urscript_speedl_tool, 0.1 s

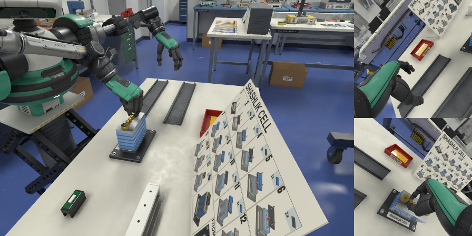R -148 375 611, -2 100 4, 98 2 -22, 1, tips 15 34 124, 16 56 126, 7 44 65, -10 42 58, -21 40 53. L -39 313 912, 0 100 0, -84 0 55, 77, tips 15 -1 124, 24 -93 125, 7 -93 126, -10 -40 66, -22 -39 59. Base. Camera 496, 0 54 84, 100 0 0

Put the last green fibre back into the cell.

speedl(in_tool([0.000, 0.000, 0.000, 0.00, 0.00, 0.00]), a=5) # right
rq_move(255) # right
set_thumb([-0.005, -0.034, 0.011]) # right
set_index([-0.005, 0.038, 0.014]) # right
set_middle([0.000, 0.000, 0.000]) # right
set_ring([0.000, 0.000, 0.000]) # right
set_little([0.000, 0.000, 0.000]) # right
speedl(in_tool([0.000, 0.000, 0.000, 0.00, 0.00, 0.00]), a=5) # left
rq_move(51) # left
set_thumb([0.000, 0.000, 0.000]) # left
set_index([0.000, 0.000, 0.000]) # left
set_middle([0.000, 0.000, 0.000]) # left
set_ring([0.000, 0.000, 0.000]) # left
set_little([0.000, 0.000, 0.000]) # left
set_base([0.000, 0.000, 0.00])
